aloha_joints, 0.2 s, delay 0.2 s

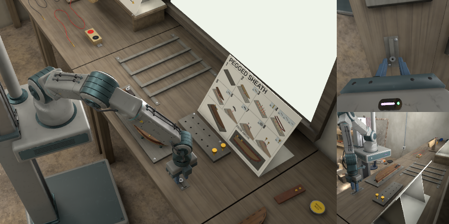R joints 65 55 27 92 -34 41 -124, 446 -405 831, 0 0 -100, 98 22 0, 31. Torso joints 553. Base. Camera 106 -1191 2190, 23 62 -75, 94 -35 -1
[1.134, 0.954, 0.475, 1.611, -0.600, 0.723, -2.161, 0.28, 0.553, 0.000, 0.000, 0.000]

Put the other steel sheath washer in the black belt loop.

[1.129, 0.968, 0.468, 1.608, -0.606, 0.712, -2.158, 0.28, 0.553, 0.000, 0.000, 0.000]
